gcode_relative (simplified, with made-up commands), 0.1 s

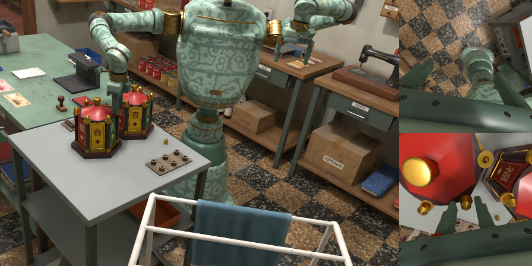R 448 -419 174, 0 0 -100, -98 22 0, 33. L 353 239 409, 0 0 -100, 0 -100 0, 110. Base. Camera 1761 -277 852, -86 12 -50, 6 99 13

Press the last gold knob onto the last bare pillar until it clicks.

T1 G91 G1 X-0.6 Y1.8 Z9.1 A0.0 B0.0 C1.0 S35.5
